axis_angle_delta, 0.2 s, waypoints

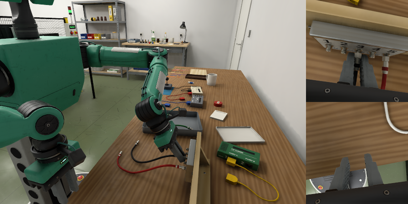R 405 -299 126, 9 0 -100, -5 -100 0, 26. L 655 -41 82, 58 -2 -81, -1 -100 1, 11. Base. Camera 694 -524 511, -26 87 -41, 96 29 0

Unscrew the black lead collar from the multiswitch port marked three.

right position: 0.1 -0.1 0.0; rotation: 0.29 -0.69 -0.67 0.4
left position: 0.1 0.0 -0.3; rotation: -1.00 0.01 0.00 43.1; gripper: 0.7
base: 0.0 0.0 0.0
